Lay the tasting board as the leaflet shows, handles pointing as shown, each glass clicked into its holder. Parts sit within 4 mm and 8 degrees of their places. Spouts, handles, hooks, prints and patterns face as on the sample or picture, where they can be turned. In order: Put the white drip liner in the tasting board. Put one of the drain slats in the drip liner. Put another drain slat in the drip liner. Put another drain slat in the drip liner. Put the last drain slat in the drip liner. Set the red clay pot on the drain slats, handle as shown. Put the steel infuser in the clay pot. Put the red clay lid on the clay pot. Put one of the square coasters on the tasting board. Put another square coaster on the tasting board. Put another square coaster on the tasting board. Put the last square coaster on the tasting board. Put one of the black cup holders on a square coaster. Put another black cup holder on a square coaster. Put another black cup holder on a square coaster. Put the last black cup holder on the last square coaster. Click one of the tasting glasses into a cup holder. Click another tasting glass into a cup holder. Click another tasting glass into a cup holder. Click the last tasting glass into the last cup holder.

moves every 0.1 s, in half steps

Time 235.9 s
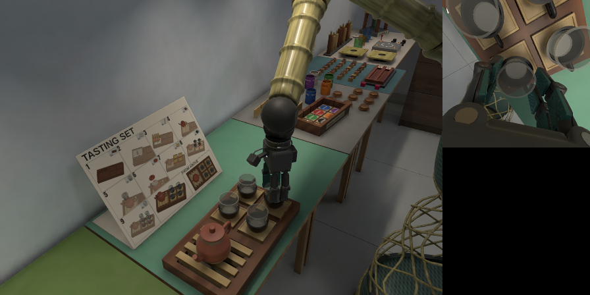C534 R529650422500600500483500599052e575525510

R501508498
R498510499
R500506500500500500514
hold
hold
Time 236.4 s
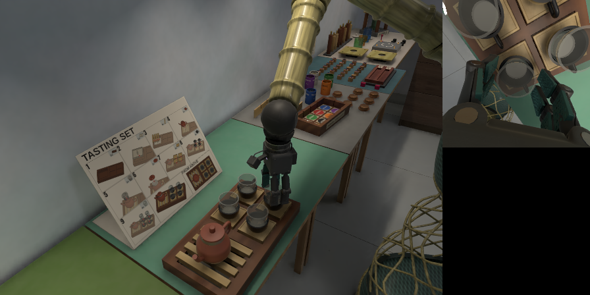C534 R529652422500600500483500599067e575526510

hold
hold
hold
R500484500e503496507
R498464499e510488511
R494436494e518476509
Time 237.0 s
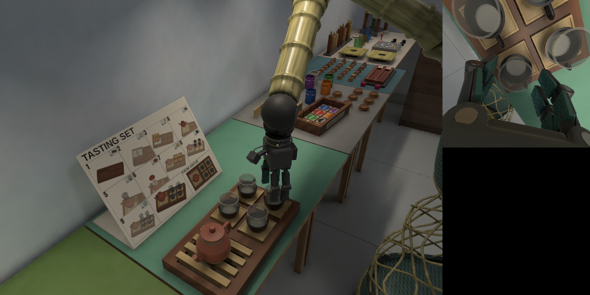C534 R529646422500600500483500599066e576525511

R489414488e522468507
R483396479e523464501
R482394476500500500540e522466495
R481404478500500500540e519470493
R481418481500500500540e513476492
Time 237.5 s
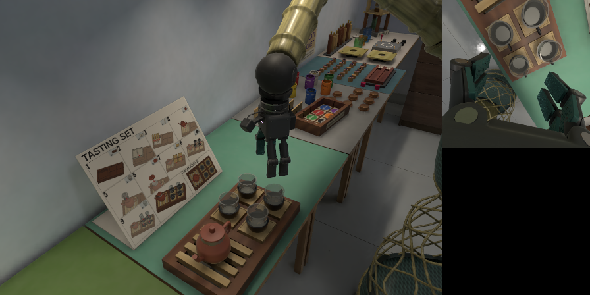C534 R524620417500600500483500599098e582516511

R486444484500500500526e508484491
R492468490e504492493
R496488495e500498496
R498496499e499500497
Re500502500
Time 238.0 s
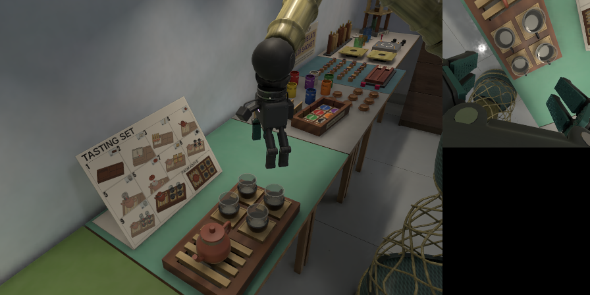C534 R523614415500600500483500599112e583514510

hold
hold
hold
hold
hold
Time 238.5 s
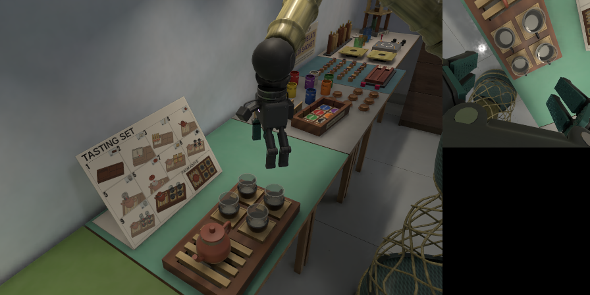C534 R523614415500600500483500599112e583514510

hold
hold
hold
hold
hold
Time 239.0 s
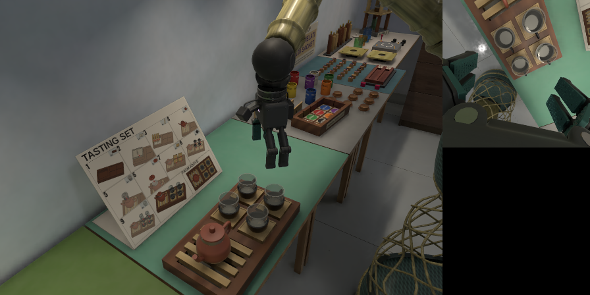C534 R523614415500600500483500599112e583514510

done
